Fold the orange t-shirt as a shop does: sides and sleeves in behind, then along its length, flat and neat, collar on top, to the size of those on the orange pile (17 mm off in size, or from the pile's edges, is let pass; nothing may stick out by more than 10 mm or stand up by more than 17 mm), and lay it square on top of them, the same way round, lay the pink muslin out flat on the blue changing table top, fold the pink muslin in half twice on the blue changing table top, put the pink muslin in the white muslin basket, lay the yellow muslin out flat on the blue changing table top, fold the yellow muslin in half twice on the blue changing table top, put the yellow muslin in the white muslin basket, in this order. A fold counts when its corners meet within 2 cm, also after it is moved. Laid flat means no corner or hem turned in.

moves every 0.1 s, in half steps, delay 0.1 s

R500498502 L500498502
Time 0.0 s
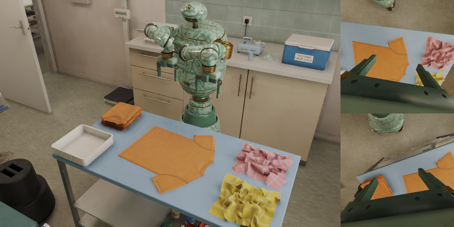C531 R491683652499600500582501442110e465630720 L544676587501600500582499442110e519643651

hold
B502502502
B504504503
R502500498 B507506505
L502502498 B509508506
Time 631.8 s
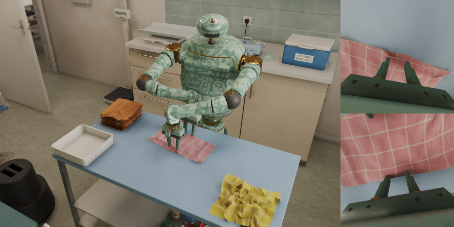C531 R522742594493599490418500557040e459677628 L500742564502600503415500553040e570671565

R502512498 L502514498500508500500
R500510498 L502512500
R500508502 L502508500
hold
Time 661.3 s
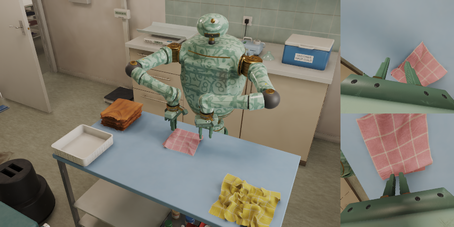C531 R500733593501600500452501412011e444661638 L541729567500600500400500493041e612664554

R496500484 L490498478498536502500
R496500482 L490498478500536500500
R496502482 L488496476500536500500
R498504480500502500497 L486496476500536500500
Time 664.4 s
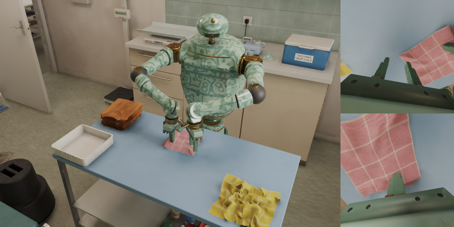C531 R498744580500600501452500412000e451667631 L525731549500600500472500596044e595657555

R502500502
hold
hold
R500500500
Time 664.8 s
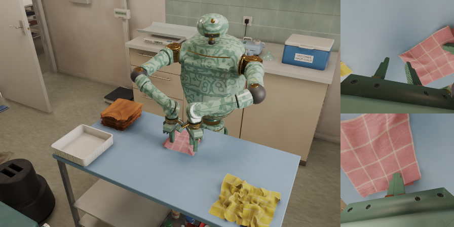C531 R498745580500600501452500412000e451667631 L525731549500600500472500596044e595657555

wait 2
R500500502
R498500506
R496500510
R494500512
R494502512
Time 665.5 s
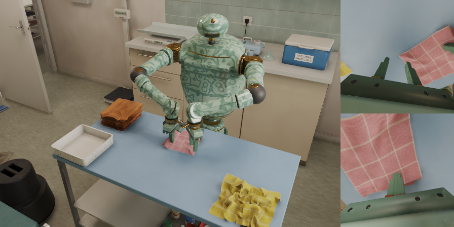C531 R497745581500600501452500412000e451667632 L525731549500600500472500596044e595657555

R494502512
R496500512
R496500512
R496502510
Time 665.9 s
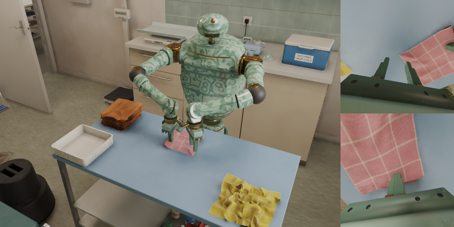C531 R496745583500600501452500412000e449667634 L525731549500600500472500596044e595657555

R496502506
R498502504
hold
hold
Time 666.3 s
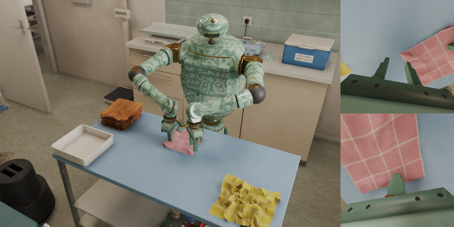C531 R495746585500600500452500412000e448668634 L525731549500600500472500596044e595657555

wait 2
R500502504
R498502506
R498502510
R496502510
R496502510
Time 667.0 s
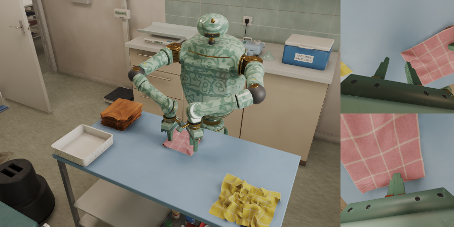C531 R495746586500600500452500412000e447668635 L525731549500600500472500596044e595657555

R496502510
R498502510
R498502510
R498502508
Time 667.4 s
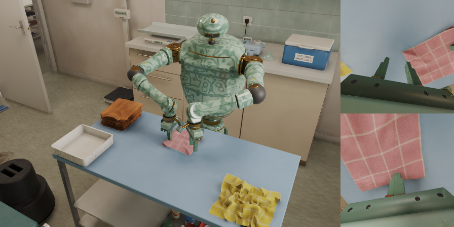C531 R495746587500600500452500412000e446667636 L525731549500600500472500596044e595657555

R498502508
hold
hold
hold
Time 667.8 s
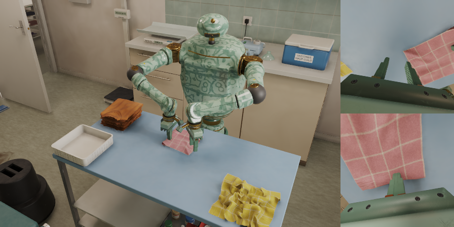C531 R494746588500600500452500412000e446667637 L525731549500600500472500596044e595657555

R500478502500498500510 L504504522498494500490
R500458504500498500514 L508508542498490500480
R500454504 L510510552500488500500
R502464506500500500507 L510510552500486500492
